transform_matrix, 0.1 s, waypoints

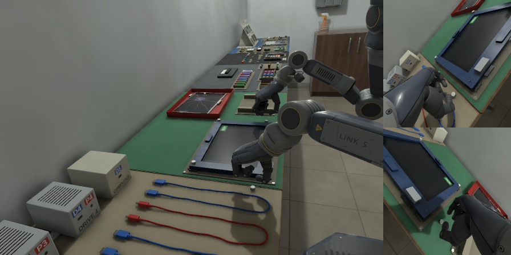R 430 -210 26, 0 0 -100, 94 34 0, 10, tips 18 29 107, 18 65 108, 7 43 74, -10 40 66, -22 39 59. L 429 218 28, 0 0 -100, -93 36 0, 10, tips 18 -29 106, 18 -64 108, 6 -43 74, -10 -40 66, -21 -39 59. Base. Camera 357 760 444, 34 -84 -42, -94 -33 -10
right matrix: -0.342 0.940 0.002 0.430 0.940 0.342 -0.001 -0.210 -0.002 0.002 -1.000 0.026; gripper: 0.010; thumb: 0.018 0.029 0.107; index: 0.018 0.065 0.108; middle: 0.007 0.043 0.074; ring: -0.010 0.040 0.066; little: -0.022 0.039 0.059
left matrix: -0.355 -0.935 0.004 0.429 -0.935 0.355 -0.003 0.218 0.001 -0.005 -1.000 0.028; gripper: 0.010; thumb: 0.018 -0.029 0.106; index: 0.018 -0.064 0.108; middle: 0.006 -0.043 0.074; ring: -0.010 -0.040 0.066; little: -0.021 -0.039 0.059
base: 0.000 0.000 0.000

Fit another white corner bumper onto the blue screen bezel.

right matrix: -0.337 0.941 -0.001 0.430 0.941 0.337 -0.002 -0.210 -0.002 -0.002 -1.000 0.026; gripper: 0.011; index: 0.018 0.065 0.109; little: -0.021 0.039 0.057
left matrix: -0.348 -0.938 -0.001 0.426 -0.938 0.348 0.000 0.218 0.000 0.001 -1.000 0.026; index: 0.018 -0.065 0.108; middle: 0.006 -0.044 0.073; ring: -0.010 -0.040 0.065; little: -0.021 -0.040 0.059
